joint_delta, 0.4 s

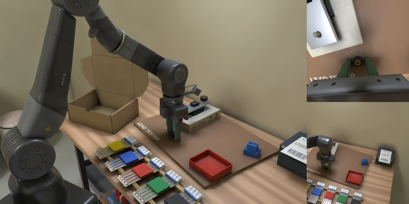R joints 22 34 93 0 54 7, 460 -229 28, -1 1 -100, -49 -87 0, 38. Torso joints 343. Camera -302 -662 573, 75 50 -43, 54 -84 -5

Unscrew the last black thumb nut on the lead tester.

R499460468500568655500
